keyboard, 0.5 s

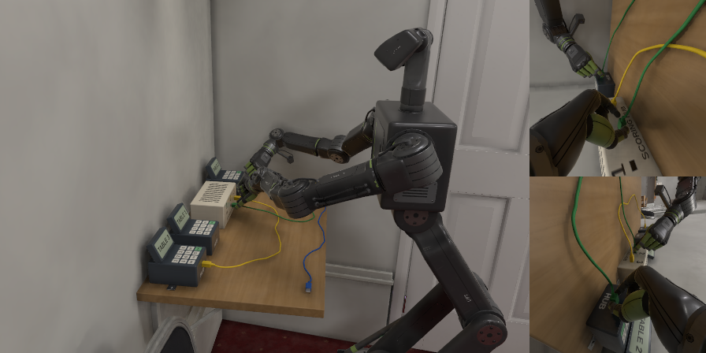R -66 706 1785, -70 72 4, -3 2 -100, 3, tips 17 35 124, 15 63 125, 6 44 69, -10 41 61, -21 40 56. L -90 704 1549, -68 72 15, -22 0 -98, 10, tips 20 -31 124, 15 -69 125, 7 -43 64, -10 -42 58, -22 -41 51. Base. Camera 757, 0 36 93, 100 -1 0

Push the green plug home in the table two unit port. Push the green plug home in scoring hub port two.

R> x3 thumb -1 -3 1 index 0 1 0 middle 0 0 1 ring 0 0 1 L> d1 q1 x10 thumb -2 -4 0 index 1 6 0 middle 0 0 4 ring 0 1 3 little 0 2 4
